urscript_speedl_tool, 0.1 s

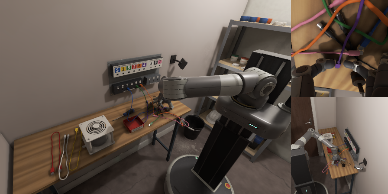R 218 730 957, 12 97 19, -79 -2 61, 22, tips 0 -24 158, 30 123 159, 0 21 160, -30 124 157. Base. Camera 1562, 4 55 84, 100 -7 0

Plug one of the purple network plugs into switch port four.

speedl(in_tool([0.002, -0.006, 0.001, 0.01, 0.15, -0.17]), a=5)
rq_move(219)
set_thumb([0.000, 0.000, 0.000])
set_index([0.000, 0.000, 0.000])
set_middle([0.000, 0.000, 0.000])
set_ring([0.000, 0.000, 0.000])
set_base([0.000, 0.000, 0.00])
